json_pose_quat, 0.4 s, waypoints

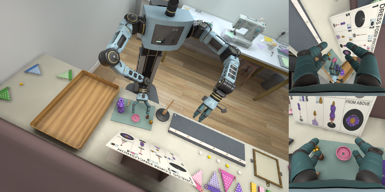R 512 -183 94, 87 -16 -46, -18 -98 0, 87, tips 19 -51 131, 19 51 131, -19 51 131, -19 -51 131. L 644 117 282, 43 -47 -77, 47 -61 64, 44, tips 18 30 131, 19 -31 131, -19 -30 131, -19 30 131. Base. Camera 865 -350 937, -49 21 -85, 14 98 16
{"right": {"position": [0.512, -0.183, 0.094], "rotation": [0.046, 0.852, -0.075, 0.515], "gripper": 0.087, "thumb": [0.019, -0.051, 0.131], "index": [0.019, 0.051, 0.131], "middle": [-0.019, 0.051, 0.131], "ring": [-0.019, -0.051, 0.131]}, "left": {"position": [0.644, 0.117, 0.282], "rotation": [0.313, 0.887, 0.313, 0.134], "gripper": 0.044, "thumb": [0.018, 0.030, 0.131], "index": [0.019, -0.031, 0.131], "middle": [-0.019, -0.030, 0.131], "ring": [-0.019, 0.030, 0.131]}, "base": [0.000, 0.000, 0.000]}

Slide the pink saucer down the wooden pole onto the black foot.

{"right": {"position": [0.532, -0.214, 0.081], "rotation": [0.058, 0.848, -0.093, 0.519]}, "left": {"position": [0.645, 0.117, 0.282], "gripper": 0.045, "ring": [-0.019, 0.031, 0.131]}}
